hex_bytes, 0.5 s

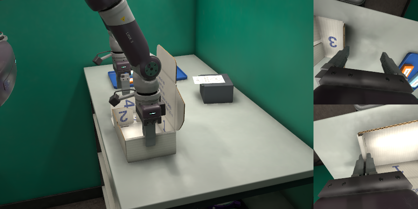R -40 525 870, 0 100 0, -28 0 96, 9. L -143 520 1224, 0 100 0, -28 0 96, 93. Base. Camera 585, -2 43 90, 100 4 0

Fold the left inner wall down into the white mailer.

800800800800800800FFF7F84B85E8800800800000800800800
